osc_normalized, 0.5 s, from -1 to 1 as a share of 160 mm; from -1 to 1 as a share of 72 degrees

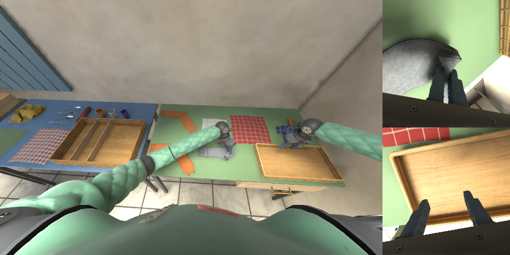R 521 -598 962, 0 0 -100, 0 -100 0, 58. L 543 -274 857, -37 -38 -85, -60 -60 53, 8. Base. Head 0 52. Camera 136 -9 1667, 61 0 -79, 0 -100 -1

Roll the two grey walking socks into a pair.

[0.000, 0.000, 0.000, 0.000, 0.000, 0.000, -0.05, 0.067, 0.074, -0.074, -0.121, 0.111, 0.078, 0.89, 0.000, 0.000, 0.000, 0.000, 0.000]
